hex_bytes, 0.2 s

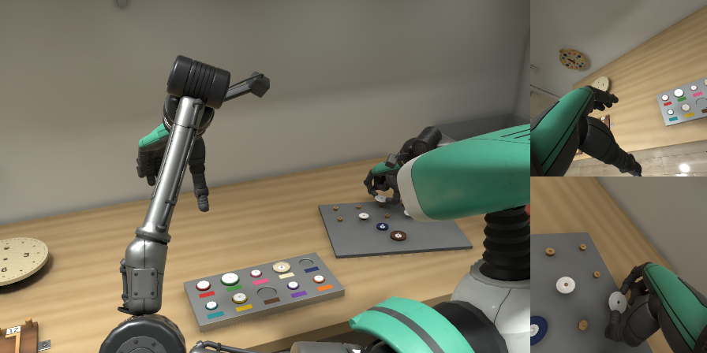R 283 711 1296, -1 100 0, -63 -1 78, 16, tips 17 25 107, 17 68 108, 6 44 67, -10 41 60, -21 40 54. L -134 393 770, 0 100 0, 57 0 -82, 96, tips 15 12 123, 21 -106 124, 4 -106 125, -13 -107 122, -28 -104 102. Base. Camera 1578, -1 44 90, 100 3 0

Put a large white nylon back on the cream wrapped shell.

8D77EF7697FF8007C8DF9800800800800800800800800800800800800800800800800800800800800800000800800800800800800800800800800800800800800800800800800
